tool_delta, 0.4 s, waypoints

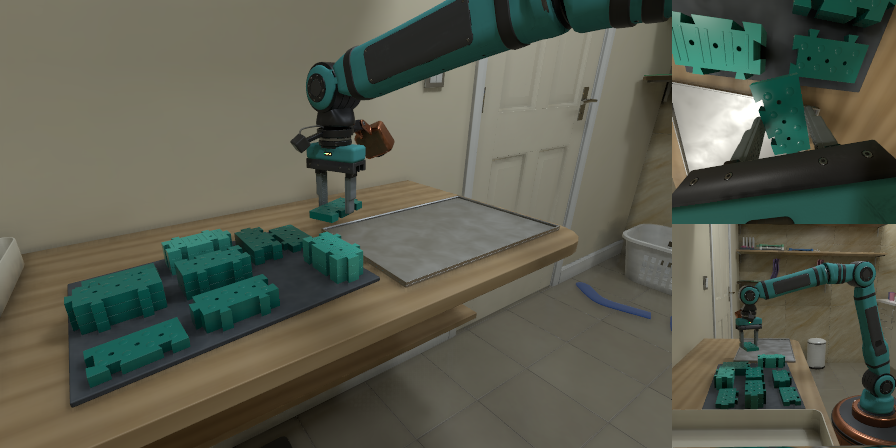R -5 228 701, -1 100 -1, -82 0 57, 55. Camera 316, -1 36 93, 100 2 0

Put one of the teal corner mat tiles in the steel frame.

R439511533500499547490
